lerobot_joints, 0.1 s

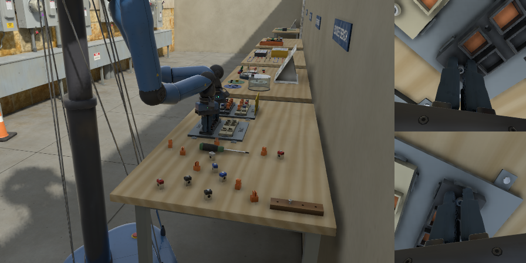R joints -30 4 92 0 -96 -62, 409 -29 36, 0 0 -100, -100 -3 0, 9. L joints -11 15 78 0 -93 103, 517 126 36, 0 0 -100, -100 -3 0, 9. Torso joints 818. Base. Camera -138 -1402 564, 32 88 -34, 94 -34 0
{"right_j1.pos": -29.6, "right_j2.pos": 3.7, "right_j3.pos": 92.3, "right_j4.pos": -0.1, "right_j5.pos": -96.3, "right_j6.pos": -62.0, "right_grip.pos": 10, "left_j1.pos": -11.5, "left_j2.pos": 14.6, "left_j3.pos": 78.1, "left_j4.pos": 0.0, "left_j5.pos": -92.7, "left_j6.pos": 103.2, "left_grip.pos": 10, "t1.pos": 818.4, "forward.pos": 0.0, "left.pos": 0.0, "turn_left.pos": 0.0}

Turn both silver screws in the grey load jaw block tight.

{"right_j1.pos": -29.5, "right_j2.pos": 4.1, "right_j3.pos": 91.8, "right_j4.pos": 0.1, "right_j5.pos": -96.2, "right_j6.pos": -35.0, "right_grip.pos": 0, "left_j1.pos": -11.5, "left_j2.pos": 14.7, "left_j3.pos": 77.8, "left_j4.pos": 0.0, "left_j5.pos": -92.5, "left_j6.pos": 76.3, "left_grip.pos": 0, "t1.pos": 818.2, "forward.pos": 0.1, "left.pos": -0.1, "turn_left.pos": 0.0}
